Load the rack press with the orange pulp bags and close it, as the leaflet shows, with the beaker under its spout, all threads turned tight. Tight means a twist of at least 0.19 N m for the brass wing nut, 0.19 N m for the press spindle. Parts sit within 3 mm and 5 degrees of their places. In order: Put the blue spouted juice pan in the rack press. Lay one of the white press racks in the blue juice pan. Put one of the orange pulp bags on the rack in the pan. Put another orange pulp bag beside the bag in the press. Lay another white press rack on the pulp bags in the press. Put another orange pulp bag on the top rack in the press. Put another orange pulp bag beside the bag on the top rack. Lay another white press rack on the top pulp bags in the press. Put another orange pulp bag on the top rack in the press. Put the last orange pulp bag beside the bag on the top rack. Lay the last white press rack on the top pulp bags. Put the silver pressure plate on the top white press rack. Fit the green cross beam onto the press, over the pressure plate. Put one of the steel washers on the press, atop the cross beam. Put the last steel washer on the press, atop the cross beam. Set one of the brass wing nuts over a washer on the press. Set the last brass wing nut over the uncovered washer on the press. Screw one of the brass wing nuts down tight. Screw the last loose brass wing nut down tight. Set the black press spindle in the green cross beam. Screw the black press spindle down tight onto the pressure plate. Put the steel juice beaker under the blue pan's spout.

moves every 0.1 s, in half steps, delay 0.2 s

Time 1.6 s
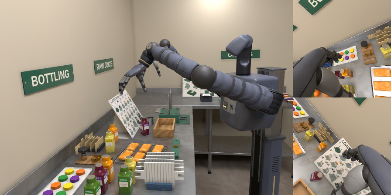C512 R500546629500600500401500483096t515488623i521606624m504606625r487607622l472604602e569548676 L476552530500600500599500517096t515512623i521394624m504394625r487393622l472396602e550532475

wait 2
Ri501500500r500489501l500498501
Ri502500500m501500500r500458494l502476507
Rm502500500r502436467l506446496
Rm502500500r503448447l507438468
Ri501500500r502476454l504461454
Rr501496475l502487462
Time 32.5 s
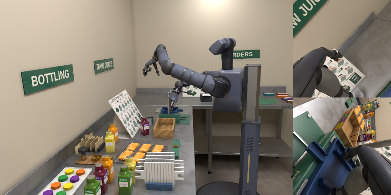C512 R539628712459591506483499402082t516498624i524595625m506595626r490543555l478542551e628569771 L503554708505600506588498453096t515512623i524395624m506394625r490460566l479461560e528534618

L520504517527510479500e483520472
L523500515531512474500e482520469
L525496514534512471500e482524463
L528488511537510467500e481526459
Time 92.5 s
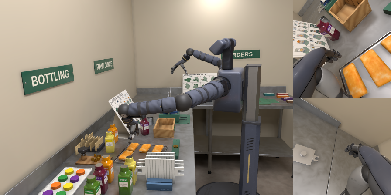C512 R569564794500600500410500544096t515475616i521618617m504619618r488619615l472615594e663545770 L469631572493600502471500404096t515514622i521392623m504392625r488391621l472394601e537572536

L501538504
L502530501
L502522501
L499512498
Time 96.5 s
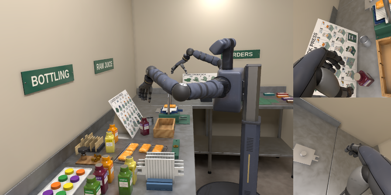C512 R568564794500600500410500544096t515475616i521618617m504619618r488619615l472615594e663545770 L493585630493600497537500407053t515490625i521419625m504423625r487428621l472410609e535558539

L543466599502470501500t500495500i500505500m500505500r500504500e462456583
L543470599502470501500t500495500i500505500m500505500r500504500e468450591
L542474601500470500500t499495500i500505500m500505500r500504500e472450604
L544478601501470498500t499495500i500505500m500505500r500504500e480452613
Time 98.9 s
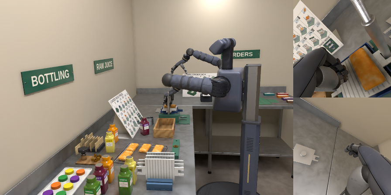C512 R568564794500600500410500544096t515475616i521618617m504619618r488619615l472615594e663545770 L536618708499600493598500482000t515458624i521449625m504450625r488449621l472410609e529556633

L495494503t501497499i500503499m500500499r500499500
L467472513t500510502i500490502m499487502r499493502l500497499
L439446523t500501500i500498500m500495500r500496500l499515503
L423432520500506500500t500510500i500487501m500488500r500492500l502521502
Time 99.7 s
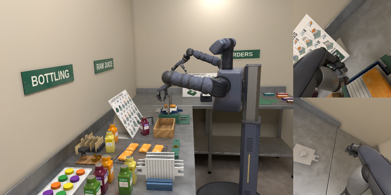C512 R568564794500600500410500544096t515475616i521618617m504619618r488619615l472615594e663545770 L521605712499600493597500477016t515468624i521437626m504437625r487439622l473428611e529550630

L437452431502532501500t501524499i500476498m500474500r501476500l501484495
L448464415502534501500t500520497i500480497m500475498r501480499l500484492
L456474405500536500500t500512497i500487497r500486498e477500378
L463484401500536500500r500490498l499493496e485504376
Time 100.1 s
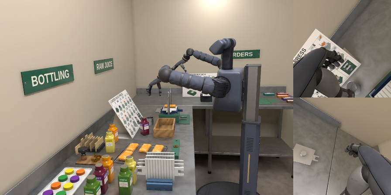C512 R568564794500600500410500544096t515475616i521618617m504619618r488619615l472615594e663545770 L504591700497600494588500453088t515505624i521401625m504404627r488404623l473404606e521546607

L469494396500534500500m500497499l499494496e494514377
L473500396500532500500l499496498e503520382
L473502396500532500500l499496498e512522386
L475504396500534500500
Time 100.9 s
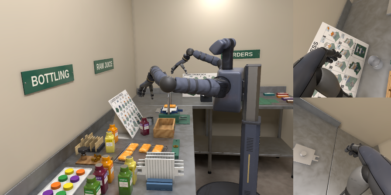C512 R568564794500600500410500544096t515475616i521618617m504619618r488619615l472615594e663545770 L491589659494600496556501417096t515514622i521392623m504391624r488392620l472394601e523553562

L473512398498534499500e537520434
L473514396498534499500e536512444
L473516396500534500500
L473520398500534500500
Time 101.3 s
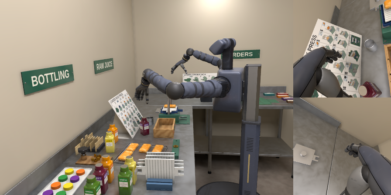C512 R568564794500600500410500544096t515475616i521618617m504619618r488619615l472615594e663545770 L485591637493600498534501406096t515514622i521392623m504391624r488392620l472394601e530559545

L472524399498534499500
L474530400498534499500
L473536402500534500500
L475542404499534502500
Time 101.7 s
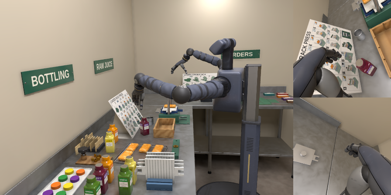C512 R568564794500600500410500544096t515475616i521618617m504619618r488619615l472615594e663545770 L479596612493600500506500400096t515514622i521392623m504391624r488392620l472394601e538563535

L478550408499532502500
L481558413498530499500
L481564417498526499500e494506505
L483572426498518499500
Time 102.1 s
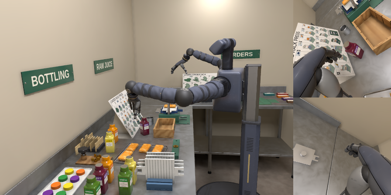C512 R568564794500600500410500544096t515475616i521618617m504619618r488619615l472615594e663545770 L474606592493600502482501402096t515514622i521392623m504391624r488392620l472394601e539567534

L484578430499510502500
L488588438
L491584447
L495554469
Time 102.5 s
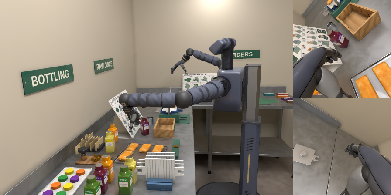C512 R568564794500600500410500544096t515475616i521618617m504619618r488619615l472615594e663545770 L470622576493600503471501404096t515514622i521392623m504391624r488392620l472394601e538570535

L497518489
hold
hold
hold
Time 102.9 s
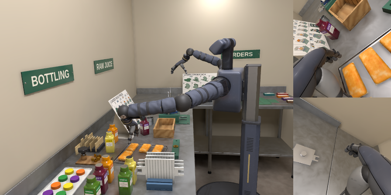C512 R568564794500600500410500544096t515475616i521618617m504619618r488619615l472615594e663545770 L469632570493600503471501404096t515514622i521392623m504391624r488392620l472394601e537572536

hold
L502520507500502500500
L503538511
L503544511498502499500
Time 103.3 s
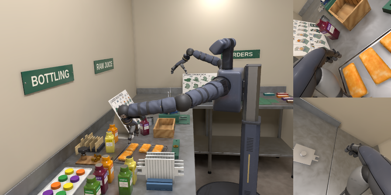C512 R568564794500600500410500544096t515475616i521618617m504619618r488619615l472615594e663545770 L469632570493600503471500404096t515514622i521392623m504391624r488392620l472394601e537573536

L500538506
L501528502
L501518498
L500508494
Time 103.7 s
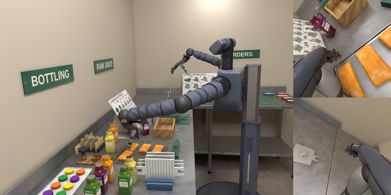C512 R568564794500600500410500544096t515475616i521618617m504619618r488619615l472615594e663545770 L469641572493600502470500405096t515514622i521392623m504391624r488392620l472394601e536576538

L497502491
L495500488
L495500488
Lt500501500
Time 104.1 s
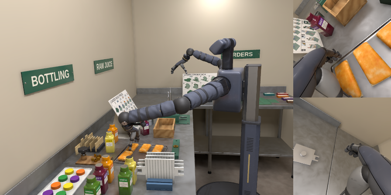C512 R568564794500600500410500544096t515475616i521618617m504619618r488619615l472615594e663545770 L469642571493600502470500405096t515514622i521392623m504391624r488392620l472394601e536576539

hold
L503500503
L504498507t501501500
L502496507
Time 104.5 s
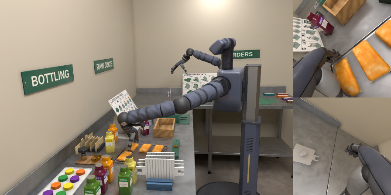C512 R568564794500600500410500544096t515475616i521618617m504619618r488619615l472615594e663545770 L468642570493600502470500405096t515514622i521392623m504391624r488392620l472394601e536576539

hold
L500506500t500499500
L500512500
L500514500
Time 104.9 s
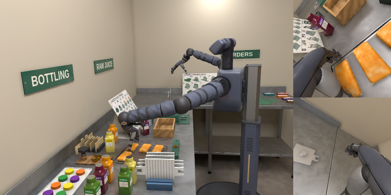C512 R568564794500600500410500544096t515475616i521618617m504619618r488619615l472615594e663545770 L469642571493600502470500405096t516515622i521392623m504391624r488392620l472394601e536576538

L500514500t500496501i500503501m500504501r500503501l500504502
L501510498t500496502i500504502m500505501r500504501l500505503
L499504498
L499500498t500502499m500505500r500506500l500505502
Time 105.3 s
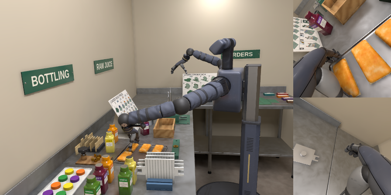C512 R568564794500600500410500544096t515475616i521618617m504619618r488619615l472615594e663545770 L469645571493600502470500405096t515513622i521393623m504392624r488392621l472395602e536577539

Li500503501m500506500r500506500
L500500500i500499499m500506500r500506500l500502501
Li500498499m500506500r500506500l500496499
Li500502500m500501500l500501501
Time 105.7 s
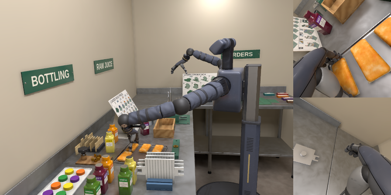C512 R568564794500600500410500544096t515475616i521618617m504619618r488619615l472615594e663545770 L469645570493600502470500405096t516514622i521397625m504400625r488400621l472404606e536577539

Lt500495502i500505502m500501501
Lt499489503i500508503
L500496500t499488503i500507502m500503500r500503501
L500486500m500503500
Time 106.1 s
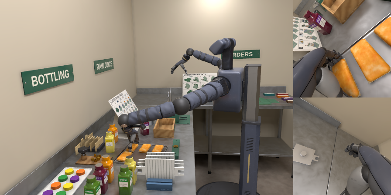C512 R568564794500600500410500544096t515475616i521618617m504619618r488619615l472615594e663545770 L469645570493600502470500405096t516515622i521398625m504402625r488403621l472403606e536577539

L499470502t500486504i499510501m500508500l500503501e502482494
L504440507i500508500
L508416515r500502500l500503501
L518406531500494500500i500504500
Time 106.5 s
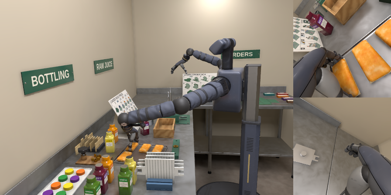C512 R568564794500600500410500544096t515475616i521618617m504619618r488619615l472615594e663545770 L469641571493600502470500405094t516512623i521403626m504403625r488404622l472406607e536574538

L525408547501484498500
L529416561502478499500
L533422569502474501500
L536428574500472500500
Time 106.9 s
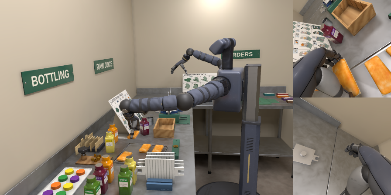C512 R568564794500600500410500544096t515475616i521618617m504619618r488619615l472615594e663545770 L473621578493600501477500403093t516511623i521403625m504404625r488404622l472408608e542569531

L537432576501472498500
L538438581501472498500t498487503i500505501r500503500
Re500502500 L539442583500472500500e502484499
L539446585502470501500e496480505
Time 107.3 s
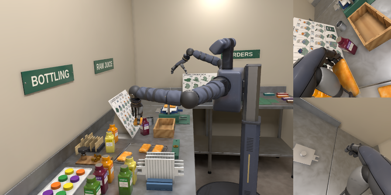C512 R568564794500600500410500544096t515475616i521618617m504619618r488619615l472615594e663545770 L479608592493600500494500400093t516511623i521403625m504404625r488404622l472408608e545566528

L540446588502470501500e489486509
L542452588501472498500e480488519
L542456590501472498500
L542458590501472498500
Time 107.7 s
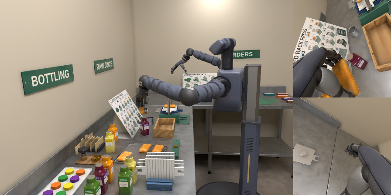C512 R568564794500600500410500544096t515475616i521618617m504619618r488619615l472615594e663545770 L488596610492600499516500401093t516511623i521403625m504404625r487404621l472408608e544563529

L543458593502472501500
L543462593502472501500
L545464593500472500500e454464568
L545468593501472498500t498488503i500506501e456458576
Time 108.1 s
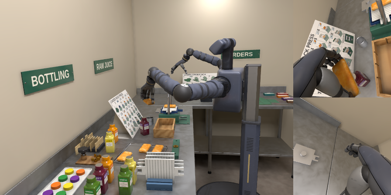C512 R568564794500600500410500544096t515475616i521618617m504619618r488619615l472615594e663545770 L498586632493600497538500408093t516511623i521403625m504404625r487404621l472408608e534558540

L544468595501472498500e457458585
L544470595502472501500e463454595
L544474595502472501500
L544476595500472500500
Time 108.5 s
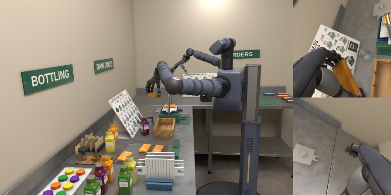C512 R568564794500600500410500544096t515475616i521618617m504619618r488619615l472615594e663545770 L508579653494600496556500417093t515512623i521403626m504404625r487404621l472408608e525549558

L546478598500472500500
L546480598500472500500
L546482596500472500500e505456621
L546486596500472500500e517456622
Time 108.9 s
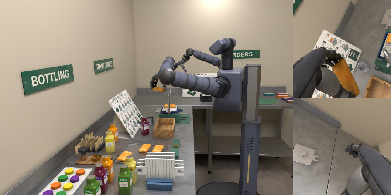C512 R568564794500600500410500544096t515475616i521618617m504619618r488619615l472615594e663545770 L516575671495600495570500429093t515512623i521403626m504404625r487404621l472408608e522542577

L548490596502472501500e525464623
L548496596502472501500e534474623
L547506594500470500500t500488503i500505501e541484619
L543530580500470500500e541500607
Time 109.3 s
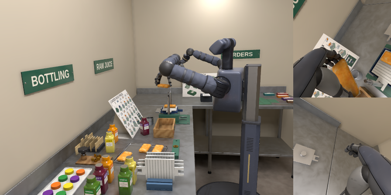C512 R568564794500600500410500544096t515475616i521618617m504619618r488619615l472615594e663545770 L528571694496600494585500448093t515512623i521403626m504404625r487404621l472408608e527532610

L536556559502470501500e533516585
L518582524502470501500e513532554
L501596496500472500500e496542528
L496602486500480500500e489546515
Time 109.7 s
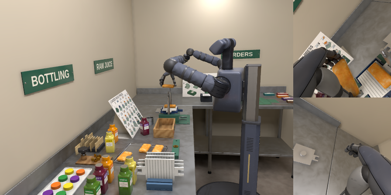C512 R569564794500600500410500544096t515475616i521618617m504619618r488619615l472615594e663545770 L536580710498600494595500468093t516512623i521403626m504404625r487404621l472408608e533534629

L497600491502488501500e488548511
L501598496e490550512
L502594501
L502580501e491562510
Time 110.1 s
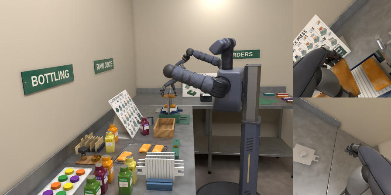C512 R568564793500600500410500544096t515475616i521618617m504619618r488619615l472615594e663545770 L535599708498600494598500481093t516512623i521403626m504404625r487404621l472408608e531542631

L501562498e492558506
L499534498e495536503
Le499510502
hold
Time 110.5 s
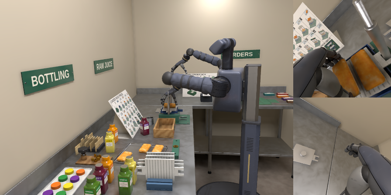C512 R568564794500600500410500544096t515475616i521618617m504619618r488619615l472615594e663545770 L536618708498600494598500481093t516512623i521403626m504404625r487404621l472408608e529556633

hold
L498504499498500499500
L496512501
L496514501t498489503i501505501
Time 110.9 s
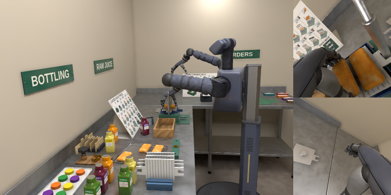C512 R568564794500600500410500544096t515475616i521618617m504619618r488619615l472615594e663545770 L536618708498600494598501481093t516512623i521403626m504404625r487404621l472408608e529556633

L498512499t499492502i501504500m500504500
Lt500497501i500501500m500501500r500501500
Lt501500500i499499500m500499500r500499500l500499500
Lt500501499i499497500m500498500r500497500
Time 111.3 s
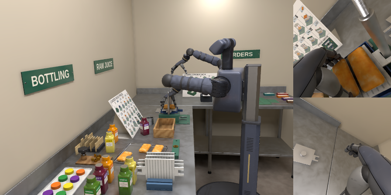C512 R568564794500600500410500544096t515475616i521618617m504619618r488619615l472615594e663545770 L535621708499600493598500481094t515513623i521404626m504404625r487404621l472408608e529557633

L500500500t500504498i500499501m500497500r500496500l500497499
Lt499505497i500497500m500496500r500495500l500496498
Li500492498m500490499r500491499l500492496
Lt499500500r500491499l500487493
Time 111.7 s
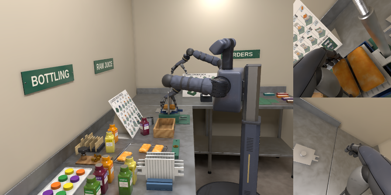C512 R568564794500600500410500544096t515475616i521618617m504619618r488619615l472615594e663545770 L535621708499600493598500481096t516514622i521401626m504402625r487402621l472407608e529557633

Lt500496502
Lt500496502l499492495
Ll500498499
hold
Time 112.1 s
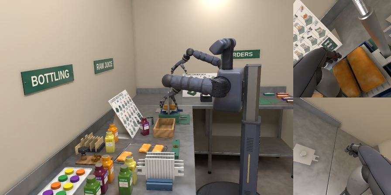C512 R568564794500600500410500544096t515475616i521618617m504619618r488619615l472615594e663545770 L535621708499600493598500481096t515516621i521393624m504392624r487391620l472394601e529557633

hold
L500490500t500501499i500498498m500498499r500498499l500499499
L500478500t500502499
L499462498i500497498
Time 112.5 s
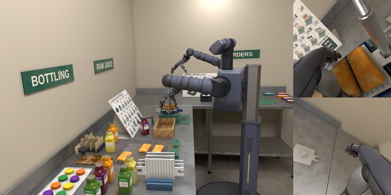C512 R568564794500600500410500544096t515475616i521618617m504619618r488619615l472615594e663545770 L535621708499600493598500481096t515515622i521393624m504391624r487391620l472393601e529557633

L499448498i501495498
L500438500
L500432500e505464497
L500430500e506462495
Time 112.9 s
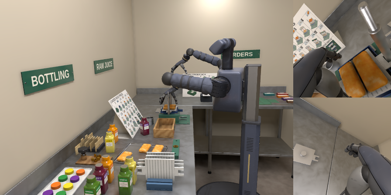C512 R568564794500600500410500544096t515475616i521618617m504619618r488619615l472615594e663545770 L535612708498600493598500481096t515516621i521393624m504390624r487389620l472392600e529554632

L500434500i500498499e506462494
L501460498i500499499
hold
hold
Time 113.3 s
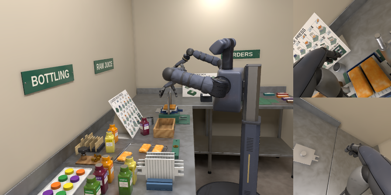C512 R568564794500600500410500544096t515475616i521618617m504619618r488619615l472615594e663545770 L535598708498600493598500481096t515516621i521392623m504390623r487389620l472392600e531545631

Li500496498
hold
L500500500
hold
Lt500499501i501497499m501500500r500508502l500501501
Lt500498502i502499500m502502501r500540498l501518507
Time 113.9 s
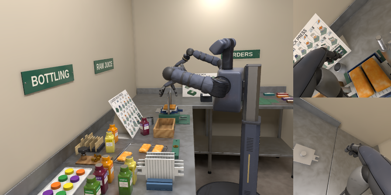C512 R568564794500600500410500544096t515475616i521618617m504619618r488619615l472615594e663545770 L535598708499600493598500481096t515516621i521393624m504390623r487389620l472392600e531545631

Lt500496502i502501501m502503502r502566472l505555499
Li502502501m502503502r503558451l507567473
Lm501502501r502531454l506547454
Lr501507475l502517462
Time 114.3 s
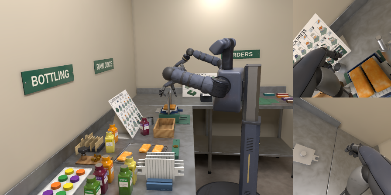C512 R568564794500600500410500544096t515475616i521618617m504619618r488619615l472615594e663545770 L535598708499600493598500481096t515514622i523394624m505392625r488444607l474430606e531545631

Ll500500483
Lr501500498l501500497
L480484498t500492501i500508501m500509500r500499495l501500497
L447456494501502498500t500488501i500512501m500512500
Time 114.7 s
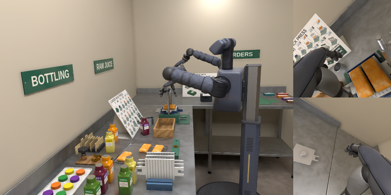C512 R568564794500600500410500544096t515475616i521618617m504619618r488619615l472615594e663545770 L535598708499600493598500481096t515512623i524394624m506393625r490460571l478461562e531545631

L422436487502508499500t500488501i500513501m500512500
L417430477502516499500t500488500i500511500m500512500r500500499
L422436460502522499500t500488500i500511500m500512500
L430444441504524499500t500487500i500510500m500512500e473482410
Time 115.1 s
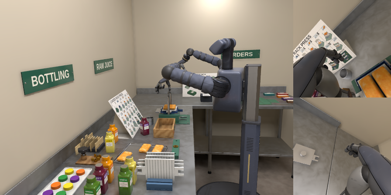C512 R568564794500600500410500544096t515475616i521618617m504619618r488619615l472615594e663545770 L521586705499600494597499475076t515499624i524409626m506407625r490460566l479461560e528541623

L442456422504524501500t500487500i500511500m500512500e473490396
L458468406502524499500t500489500i500511500m500512500e477500384
L469480396502524499500t500490500i500512500m500512500e483510378
L476486394502524499500t500491500i500513500m500512500e490516374
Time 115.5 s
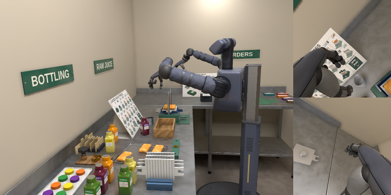C512 R568564794500600500410500544096t515475616i521618617m504619618r488619615l472615594e663545770 L509577693498600496592500460050t515485624i524421626m506421625r490460566l479461560e523539608

L480486394502524499500t500491500i500512500m500511500e500520377
L483486392503524497500t500491500i500507500m500506500e510522378
L485484391503522497500t500497500i500504500m500504500
L485482393501520498500t500496500
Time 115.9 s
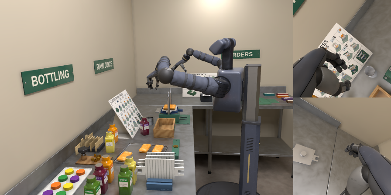C512 R568564794500600500410500544096t515475616i521618617m504619618r488619615l472615594e663545770 L503573667499600499582500443022t515473625i524437626m506436626r490460566l479461560e522543574

L482480394501514498500t500498499i500502499m500503499
L482478394t500493498i499504498m500504498r500500498l500499498
L480476396t500499500i500499500m501500500r500501500l500499500
L478476395m500499501r500500501
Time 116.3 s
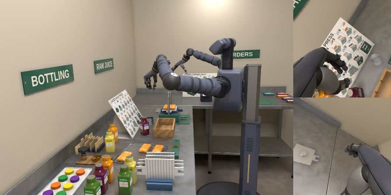C512 R568564794500600500410500544096t515475616i521618617m504619618r488619615l472615594e663545770 L500570647500600500576500435016t515469624i524439625m506438625r490460566l479461560e526548557

L473478396m500498501r500500501l500500501e543512436
L471480395e543512442
L476484420e534510456
L489492461
